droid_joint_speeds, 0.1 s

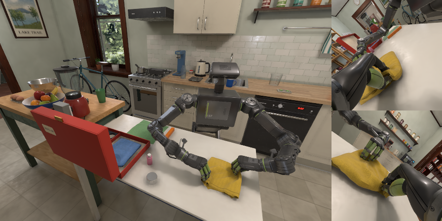R joints 49 43 -46 93 108 -48 -49, 531 -88 835, 19 51 -84, 28 79 55, 0, tips 16 39 125, 22 53 126, 3 48 126, -13 47 121, -28 49 110. L joints 64 35 -59 80 122 -81 -72, 461 74 826, -13 -35 -93, 30 87 -38, 2, tips 15 -35 124, 21 -52 126, 6 -52 126, -13 -45 120, -28 -49 109. Torso joints 272. Base. Camera 1088 -211 1469, -88 -14 -45, -17 99 1

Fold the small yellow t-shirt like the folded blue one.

[-0.03, 0.01, 0.02, 0.00, 0.03, 0.01, -0.06, 1.00, 0.000, 0.000, 0.000, 0.000, 0.000, 0.000, 0.000, 0.000, 0.000, 0.000, 0.000, 0.000, 0.000, 0.000, 0.000, 0.00, 0.00, 0.00, 0.00, 0.00, 0.00, 0.00, 1.00, 0.000, 0.000, 0.000, 0.000, 0.000, 0.000, 0.000, 0.000, 0.000, 0.000, 0.000, 0.000, 0.000, 0.000, 0.000, 0.000, 0.000, 0.000, 0.00]
